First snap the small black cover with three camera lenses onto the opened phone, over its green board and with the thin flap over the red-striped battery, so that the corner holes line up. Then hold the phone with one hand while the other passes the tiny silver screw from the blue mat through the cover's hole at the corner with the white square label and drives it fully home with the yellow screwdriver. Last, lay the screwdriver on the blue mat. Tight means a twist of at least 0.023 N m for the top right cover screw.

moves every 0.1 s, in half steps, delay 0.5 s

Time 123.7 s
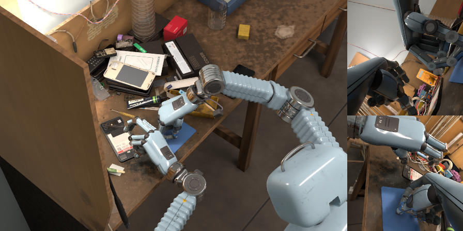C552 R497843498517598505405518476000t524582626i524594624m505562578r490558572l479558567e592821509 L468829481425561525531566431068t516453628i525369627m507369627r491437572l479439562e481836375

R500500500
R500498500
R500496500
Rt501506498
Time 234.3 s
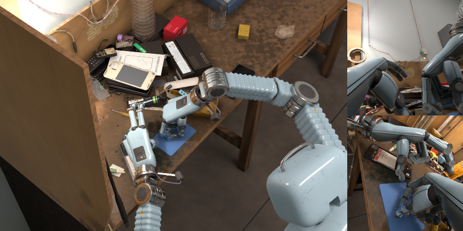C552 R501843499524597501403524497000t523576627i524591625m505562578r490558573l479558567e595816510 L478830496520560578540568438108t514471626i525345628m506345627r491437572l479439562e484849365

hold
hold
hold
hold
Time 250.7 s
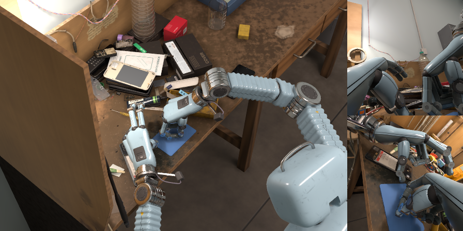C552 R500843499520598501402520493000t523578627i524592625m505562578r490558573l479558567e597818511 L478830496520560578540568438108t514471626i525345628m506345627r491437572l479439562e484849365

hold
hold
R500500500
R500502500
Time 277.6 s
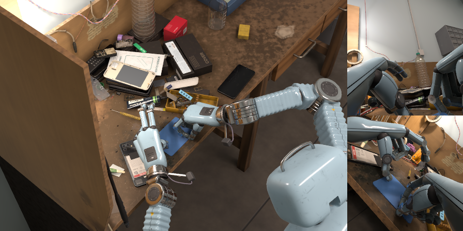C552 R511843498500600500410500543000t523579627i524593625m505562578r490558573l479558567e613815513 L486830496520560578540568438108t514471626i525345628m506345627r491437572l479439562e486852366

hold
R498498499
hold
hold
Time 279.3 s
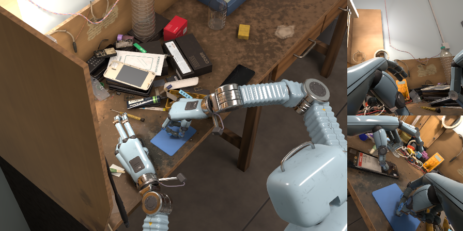C552 R500840498509600499403509524000t523579627i524593625m505562578r490558573l479558567e603815512 L467829485497559580555568452108t514471626i525345628m506345627r491437572l479439562e488857361

R441498494501466493500 L501510498
R443500495501466493500 L503506500
R450502496501472493500
R461502494501478496500
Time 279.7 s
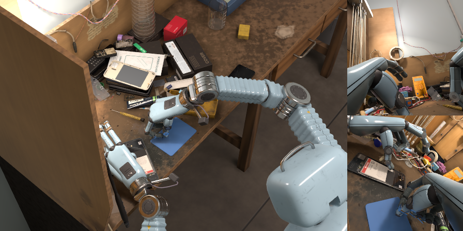C552 R487840497517598502402517497000t523579627i524593625m505562578r490558573l479558567e588815508 L457829480486560579562568460108t514471626i525345628m506345627r491437572l479439562e490860360

R477504497503488500500
R487506500503494500500
R495504503
R496502499 L500500500
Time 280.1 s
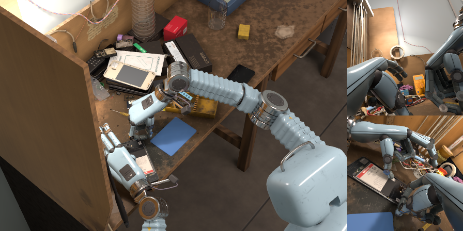C552 R474840496523597507407524472000t523579627i524593625m505562578r490558573l479558567e569811497 L456831480485559579562568461108t514471626i525345628m506345627r491437572l479439562e491861360

L500500500500498503500
hold
L500502500500500500500
R502500501
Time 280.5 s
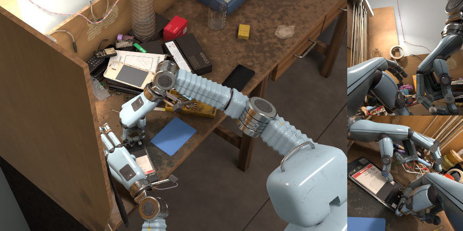C552 R470841495524597509411526463000t523579627i524593625m505562578r490558573l479558567e559808487 L457831480485560579562568460108t514471626i525345628m506345627r491437572l479439562e491861360

hold
L502500501
R502494501
R506488502
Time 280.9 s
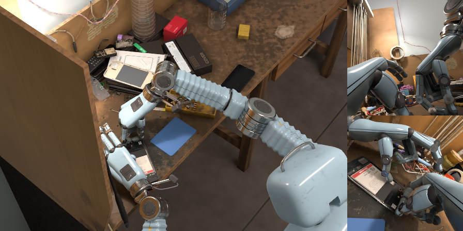C552 R469841495524597510411526464000t523579627i524593625m505562578r490558573l479558567e558807487 L456831480484560579562568461108t514471626i525345628m506345627r491437572l479439562e491862360

R516484503500506503500
R526486503500514503500
R536492503501522506500
R542496498501530508500 L500500500
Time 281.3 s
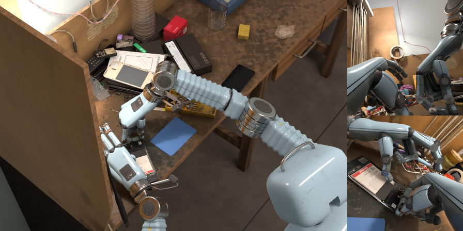C552 R469841496524597510411526464000t523579627i524593625m505562578r490558573l479558567e558808487 L456831480485560579562568460108t514470626i525345628m506345627r491437572l479439562e491861360

R547498496500534510500e579514555
R548498495500534510500
R548500495498534509500
R547500496498534509500
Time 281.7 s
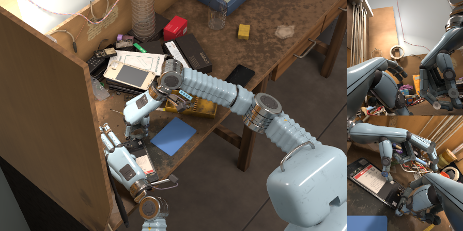C552 R473838496523597509408524471000t523579627i524593625m505562578r490558573l479558567e563809492 L456831480485560579562568460108t514470626i525345628m506345627r491437572l479439562e491861360

R547498496500534510500
R548498495501534508500
R548500495499534507500
R547500496499534507500
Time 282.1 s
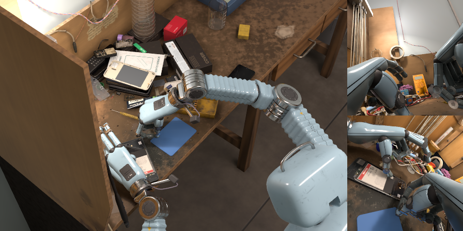C552 R483838495517598505402517496000t523579627i524593625m505562578r490558573l479558567e580812504 L456831480485560579562568460108t514470626i525345628m506345627r491437572l479439562e490861360

R547500496499534507500
R545500495499534507500
R541500497501532508500
R534502496502526507500
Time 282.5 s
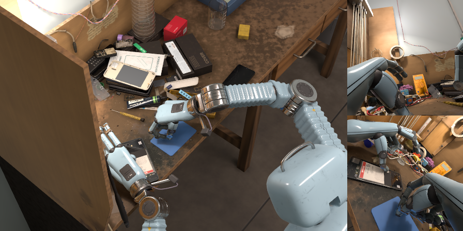C552 R493838494509600501403509522000t523579627i524593625m505562578r490558573l479558567e593813509 L456831480485560579562568460108t514470626i525345628m506345627r491437572l479439562e491861360

R521510499500516503500
R508516499500508500500
R503516500500504500500e500500500
R499512502502502501500
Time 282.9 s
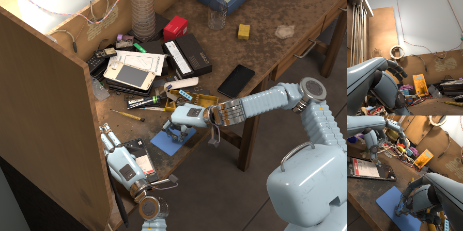C552 R503839493502600500412502547000t523579627i524593625m505562578r490558573l479558567e600813511 L456831480485560579562568460108t514470626i525345628m506345627r491437572l479439562e491861360

R495506503
R493504505
R492500507
R491500508
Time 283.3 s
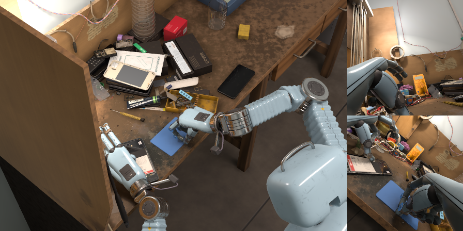C552 R507841493499600500417499556000t523579627i524593625m505562578r490558573l479558567e602814512 L456831480485560579562568460108t514470626i525345628m506345627r491437572l479439562e491861360

R491500505
R492500507
R492500507t500502500
R492500507
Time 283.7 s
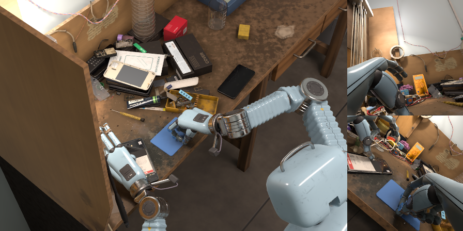C552 R506842494498600501418498557000t523579627i524593625m505562578r490558573l479558567e602814512 L456831480485560579562568460108t514470626i525345628m506345627r491437572l479439562e490861360

R493500505t500501500
R496500505
hold
hold
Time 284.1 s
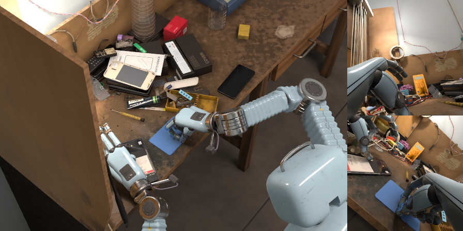C552 R504842496498600501418498557000t523579627i524593625m505562578r490558573l479558567e601814512 L456831480485560579562568460108t514471626i525345628m506345627r491437572l479439562e490861360

Rt499502499
hold
R500498500
R501496498t500502500 L502496501
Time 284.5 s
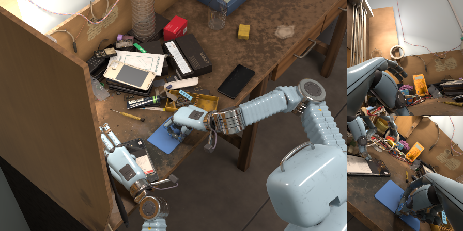C552 R503842497498600501418498557000t523578627i524593625m505562578r490558573l479558567e600814511 L456831480485560579562568460108t514470626i525345628m506345627r491437572l479439562e490861360

R503492500498502499500 L503490503
R509490502498502496500 L506482505500500503500
R513492500495502493500t500499500 L509478508498502506500
R519496502492502488500t500499500 L517482511494506513500
R523498503488504483500t500501500 L522488515492508522500
R523500503487504482500 L526494516490510525500
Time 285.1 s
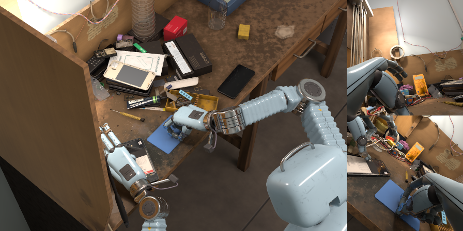C552 R503842497498600501418498557000t523579626i524593625m505562578r490558573l479558567e600814511 L456831480485560579562568460108t514471626i525345628m506345627r491437572l479439562e490861360

R520502503488504483500 L527496517487512528500
R517502504490504487500t500501500 L529496518488512531500
R512500502493502492500 L529496518489512530500
R507498501497502495500 L529498518487514528500
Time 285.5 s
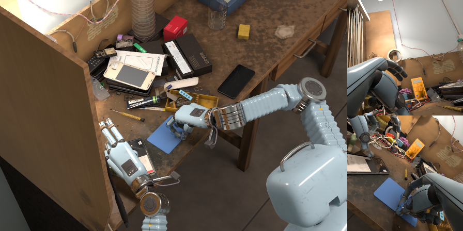C552 R506841497504600497419505558000t523579627i524593625m505562578r490558573l479558567e600813511 L459828482483561578557570458108t514471626i525345628m506345627r491437572l479439562e489858362

R503498500 L529498518486514530500e484460497
L529498518489512530500e486460502
L529496518489512530500e488460503
L529498518486512530500
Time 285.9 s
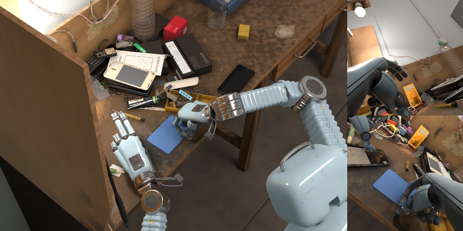C552 R511841497516598487422520559000t523579627i524593625m505562578r490558573l479558567e600811511 L464827486476563574537576448108t514471626i525345628m506345627r491437572l479439562e486854361

L530498517486512530500
L530498517487514528500
L529498518489514530500
L529498518489512530500
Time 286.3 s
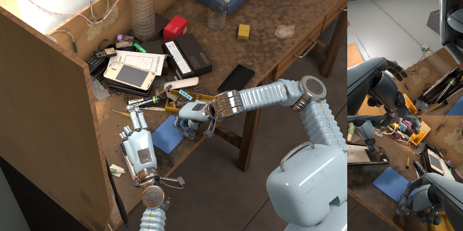C552 R512841497518597486423523560000t523579627i524593625m505562578r490558573l479558567e599810511 L470826490468563571514577438108t514471626i525345628m506345627r491437572l479439562e483846362

L527498517489510527500
L521498512491508521500
L515498507494506513500
L507498503497504507500
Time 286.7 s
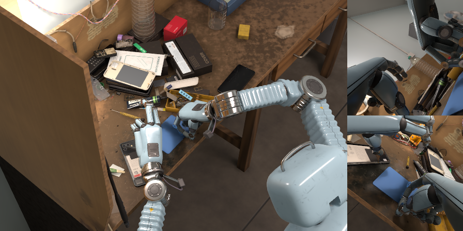C552 R512841497518597486423523560000t523579627i524593625m505562578r490558573l479558567e599810511 L476826494460561568490571430108t514471626i525345628m506345627r491437572l479439562e481837363

hold
hold
hold
Rt502500500i500503501
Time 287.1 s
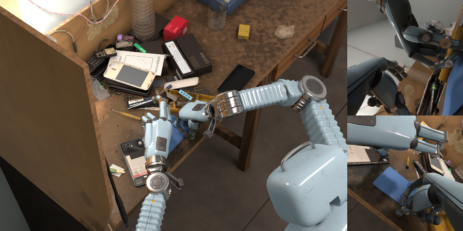C552 R512841497518597486423523560000t523579627i524593625m505562578r490558573l479558567e599810511 L482826498453558567471561427108t514471626i525345628m506345627r491437572l479439562e479829366

Rt502499500
hold
Ri500503501
Rt501500500
Ri500503501
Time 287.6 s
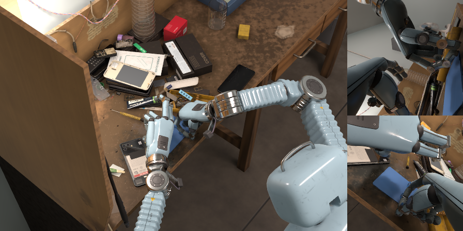C552 R512841497518597486423523560000t523579627i524593625m505562578r490558573l479558567e599810511 L482826498452557567468559426108t514471626i525345628m506345627r491437572l479439562e479827366

Ri500503501
hold
Rt500501500i501502500
Ri501502500
hold
Rt500499500i500502500
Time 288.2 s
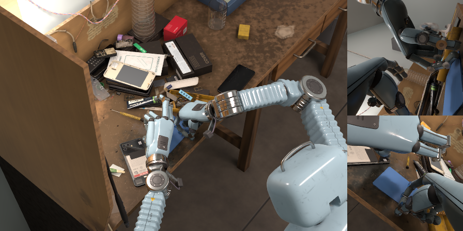C552 R512841497518597486423523560000t526578627i524599627m505562578r490558573l479558567e599810511 L482826498452557567468559426108t514471626i525345628m506345627r491437572l479439562e479827366

Rt498499500i500497499
Rt499501500i500497499
Rt499501500
Ri500497499
Ri500497499
hold
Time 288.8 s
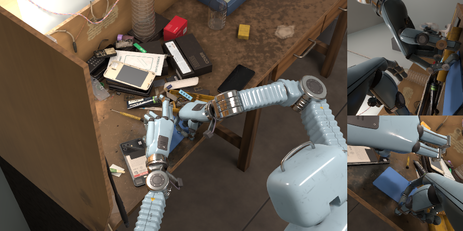C552 R512841497518597486423523560000t526579627i525602627m505562578r490558573l479558567e599810511 L482826498452557567468559426108t514471626i525345628m506345627r491437572l479439562e479827366

Ri500497499
Rt500501500
Ri500497499
hold
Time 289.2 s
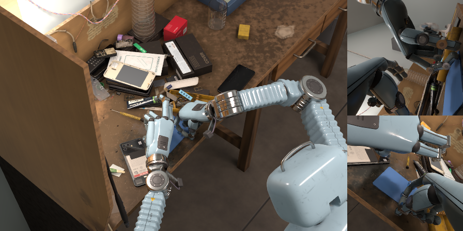C552 R512841497518597486423523560000t525580627i525598626m505562578r490558573l479558567e599810511 L482826498452557567468559426108t514471626i525345628m506345627r491437572l479439562e479827366

hold
Ri499498500
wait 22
Rt500500499
hold
Rt500502499
hold
hold
Rt501502499
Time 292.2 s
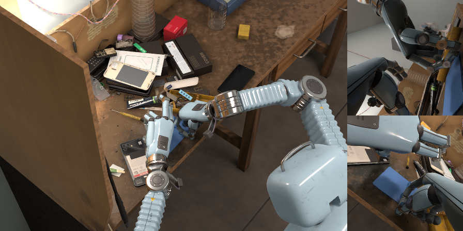C552 R512841497518597486423523560000t525580627i524594625m505562578r490558573l479558567e599810511 L482826498452557567468559426108t514471626i525345628m506345627r491437572l479439562e479827366

hold
hold
Rt500502500
hold
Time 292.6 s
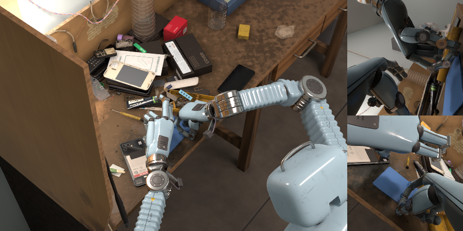C552 R512841497518597486423523560000t525580626i524594625m505562578r490558573l479558567e599810511 L482826498452557567468559426108t514471626i525345628m506345627r491437572l479439562e479827366

hold
Rt500499500
Rt500496501
hold
Rt500500499
Rt500501499
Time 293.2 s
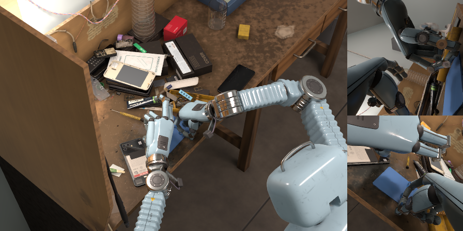C552 R512841497518597486423523560000t525580626i524594625m505562578r490558573l479558567e599810511 L482826498452557567468559426108t514471626i525345628m506345627r491437572l479439562e479827366

Rt500499500
Rt498495502
Rt499493501
Rt500496500
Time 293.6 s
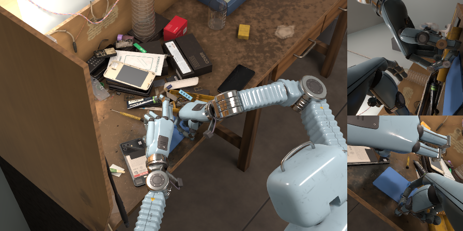C552 R512841497518597486423523560000t525577627i524593625m505562578r490558573l479558567e599810511 L482826498452557567468559426108t514471626i525345628m506345627r491437572l479439562e479827366

Rt500498500
Rt500495500
hold
Rt500497499
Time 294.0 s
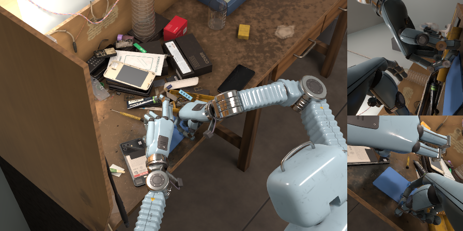C552 R512841497518597486423523560000t525576627i524593625m505562578r490558573l479558567e599810511 L482826498452557567468559426108t514471626i525345628m506345627r491437572l479439562e479827366

Rt499496499
Rt499495500
hold
hold
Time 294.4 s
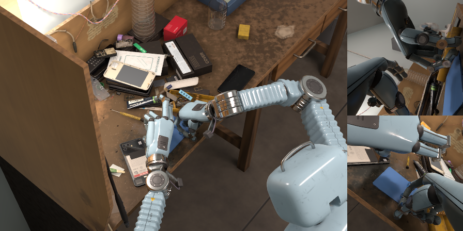C552 R512841497518597486423523560000t524571628i524593625m505562578r490558573l479558567e599810511 L482826498452557567468559426108t514471626i525345628m506345627r491437572l479439562e479827366

Rt500498500
Rt500501499
Rt500502500
Rt500502500
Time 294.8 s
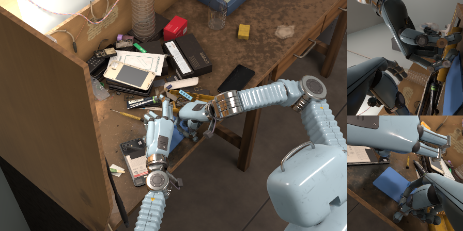C552 R512841497518597486423523560000t523564627i524593625m505562578r490558573l479558567e599810511 L482826498452557567468559426108t514471626i525345628m506345627r491437572l479439562e479827366

Rt500502500
Rt500502500
Rt500502500
hold
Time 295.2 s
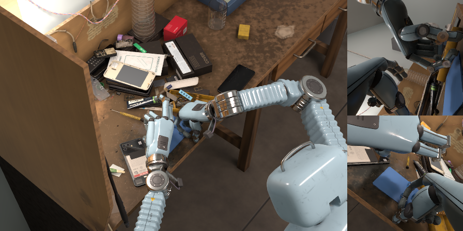C552 R512841497518597486423523560000t523563628i524593625m505562578r490558573l479558567e599810511 L482826498452557567468559426108t514471626i525345628m506345627r491437572l479439562e479827366

R500500500500498500500t500501500
R497502500500492500500
R496504502498486499500
R499504502
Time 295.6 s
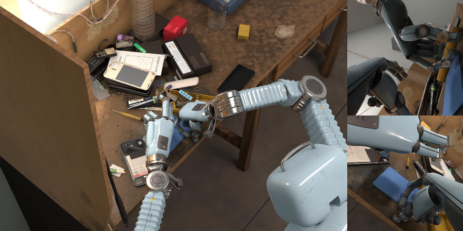C552 R512841497518597486423523560000t523566628i524593625m505562578r490558573l479558567e599810511 L482826498452557567468559426108t514471626i525345628m506345627r491437572l479439562e479827366

R500504500
R501506498
hold
R500502500
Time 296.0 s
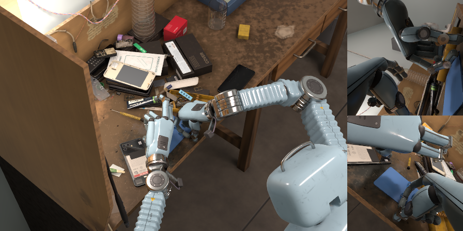C552 R511842497519597486421523556000t523567628i524593625m505562578r490558573l479558567e600810511 L482826498452557567468559426108t514471626i525345628m506345627r491437572l479439562e479827366

R500502500
hold
hold
Ri500499499
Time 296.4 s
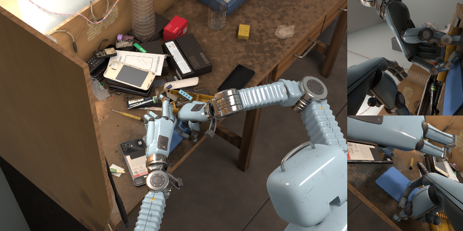C552 R511843498520597486419524554000t523567628i524593625m505562578r490558573l479558567e600811511 L482826498452557567468559426108t514471626i525345628m506345627r491437572l479439562e479827366

R503500500
hold
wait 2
Rt499502500i500500501
hold
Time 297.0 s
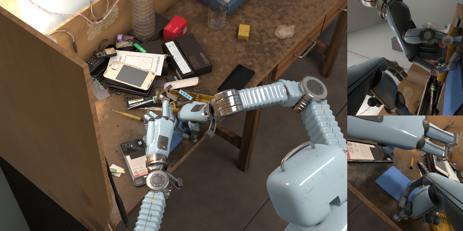C552 R511843498519597486419524554000t523567628i524592625m505562578r490558573l479558567e600812511 L482826498452557567468559426108t514471626i525345628m506345627r491437572l479439562e479827366

hold
Rt500504499i500501500
Rt500504499
Rt500504499
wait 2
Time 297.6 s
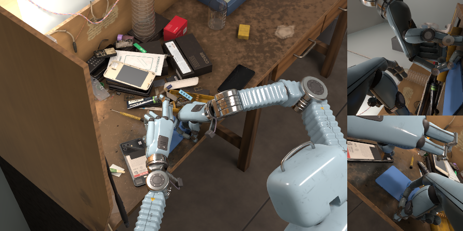C552 R511844498519597486419524554000t523568629i524592625m505562578r490558573l479558567e601812511 L482826498452557567468559426108t514471626i525345628m506345627r491437572l479439562e479827366

Rt500501500
hold
Rt500501500
hold
Rt499500500
Rt500499500
hold
Ri500500499
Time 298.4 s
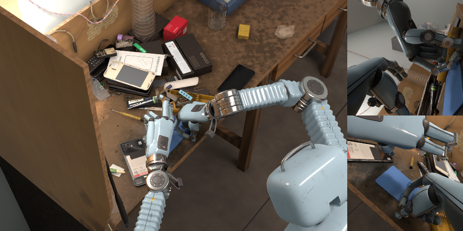C552 R511844498519597486419524554000t523573628i524592625m505562578r490558573l479558567e601812511 L482826498452557567468559426108t514471626i525345628m506345627r491437572l479439562e479827366

Rt500501500
hold
Ri500500501
R501498498502498501500i500500501
R500498500503498503500t500499500
R500498500503500503500
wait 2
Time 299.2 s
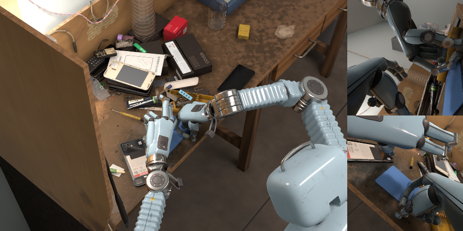C552 R511844498519597486419524554000t523573628i524592624m505562578r490558573l479558567e601812511 L482826498452557567468559426108t514471626i525345628m506345627r491437572l479439562e479827366

Rt499502500
hold
hold
hold
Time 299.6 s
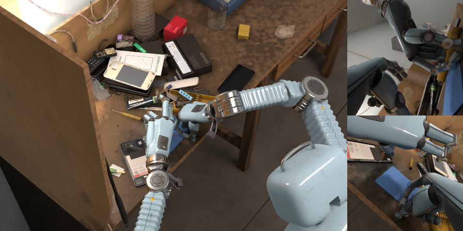C552 R511843498518598488419522554000t523572628i524592625m505562578r490558573l479558567e601812511 L482826498452557567468559426108t514471626i525345628m506345627r491437572l479439562e479827366

Rt500502500
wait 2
Rt500503499
Rt500503499
Rt500503499
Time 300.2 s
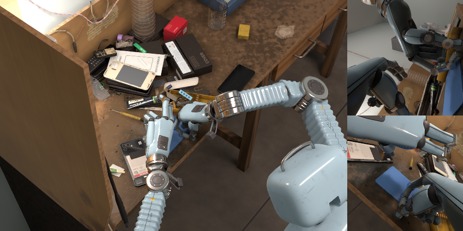C552 R511843498518598488419522554000t522574628i524592625m505562578r490558573l479558567e601812511 L482826498452557567468559426108t514471626i525345628m506345627r491437572l479439562e479827366

hold
hold
hold
hold
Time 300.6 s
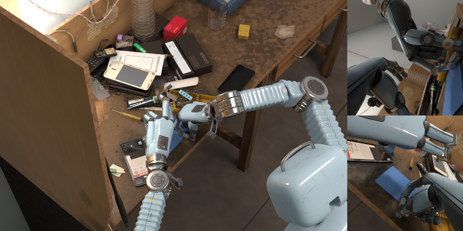C552 R511843498518598488419522554000t522575628i524592625m505562578r490558573l479558567e601812511 L482826498452557567468559426108t514471626i525345628m506345627r491437572l479439562e479827366

hold
hold
hold
Rt500501500
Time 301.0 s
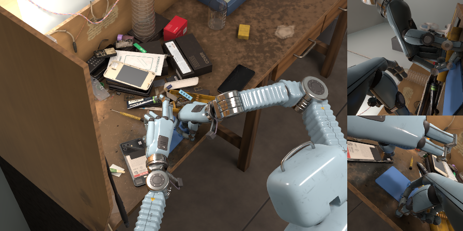C552 R511843498518598488419522554000t523577627i524592625m505562578r490558573l479558567e601812511 L482826498452557567468559426108t514471626i525345628m506345627r491437572l479439562e479827366

hold
R501500498
R501500498500500503500
R503500497
hold
R503500497
R505500497
R505498497
R505498497
